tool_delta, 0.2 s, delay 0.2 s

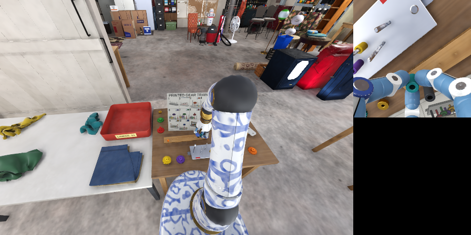R 162 650 444, 0 100 1, -46 -1 89, 10, tips 0 -12 146, 11 6 146, -12 8 146. Base. Camera 779, 0 73 68, 100 0 0

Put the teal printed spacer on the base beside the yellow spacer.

R490444499501500494490t500507496i490495495m510494494 B500500500
